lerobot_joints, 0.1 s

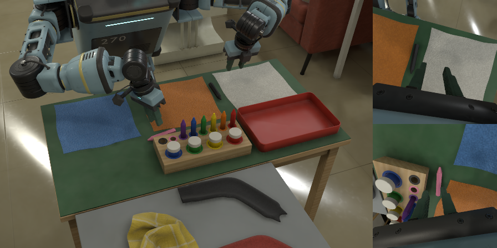R joints 120 23 -78 96 -94 87 138, 540 -26 846, 8 23 -97, -90 -39 -17, 25. L joints 126 65 -82 118 112 -109 -123, 387 316 870, -34 0 -94, 0 100 -1, 37. Torso joints 279. Base. Camera 1518 -304 1731, -70 27 -67, 35 94 1
{"right_j1.pos": 119.8, "right_j2.pos": 22.5, "right_j3.pos": -77.5, "right_j4.pos": 95.7, "right_j5.pos": -94.3, "right_j6.pos": 86.9, "right_j7.pos": 138.0, "right_grip.pos": 23, "left_j1.pos": 126.2, "left_j2.pos": 65.2, "left_j3.pos": -82.1, "left_j4.pos": 117.8, "left_j5.pos": 111.7, "left_j6.pos": -109.2, "left_j7.pos": -123.4, "left_grip.pos": 33, "t1.pos": 278.7, "forward.pos": 0.0, "left.pos": 0.0, "turn_left.pos": 0.0}

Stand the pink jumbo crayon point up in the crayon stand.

{"right_j1.pos": 118.1, "right_j2.pos": 22.9, "right_j3.pos": -76.6, "right_j4.pos": 94.9, "right_j5.pos": -93.2, "right_j6.pos": 85.9, "right_j7.pos": 144.7, "right_grip.pos": 23, "left_j1.pos": 126.2, "left_j2.pos": 65.2, "left_j3.pos": -82.1, "left_j4.pos": 117.8, "left_j5.pos": 111.7, "left_j6.pos": -109.2, "left_j7.pos": -123.4, "left_grip.pos": 33, "t1.pos": 278.7, "forward.pos": -0.1, "left.pos": -0.1, "turn_left.pos": 0.0}
